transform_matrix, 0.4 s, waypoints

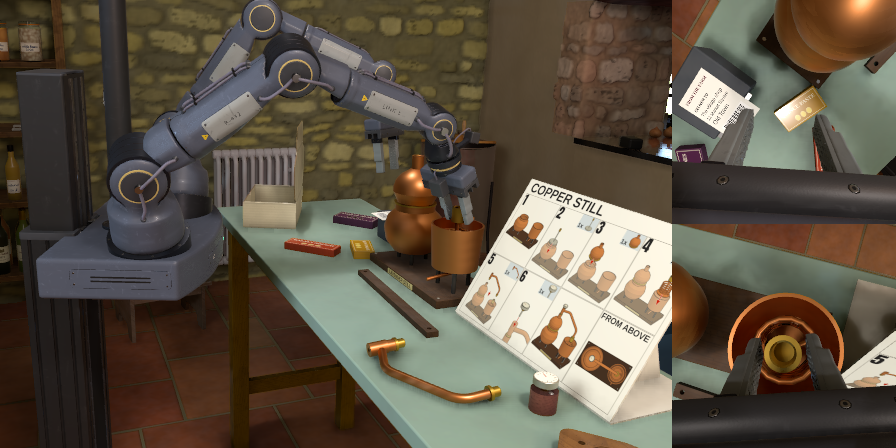R 691 -53 181, 34 28 -90, 64 -77 0, 39. L 567 235 228, 12 -10 -99, -61 -79 0, 54. Base. Camera 380 -1440 546, 4 96 -27, 100 -3 3
right matrix: 0.688 0.642 0.338 0.691 0.576 -0.767 0.283 -0.053 0.441 0.000 -0.898 0.181; gripper: 0.039
left matrix: 0.780 -0.614 0.122 0.567 -0.606 -0.789 -0.097 0.235 0.156 0.001 -0.988 0.228; gripper: 0.054
base: 0.000 0.000 0.000

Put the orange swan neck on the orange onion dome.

right matrix: 0.687 0.642 0.341 0.692 0.577 -0.767 0.282 -0.053 0.443 0.003 -0.897 0.181; gripper: 0.054
left matrix: 0.780 -0.614 0.118 0.566 -0.607 -0.789 -0.093 0.235 0.150 0.000 -0.989 0.228
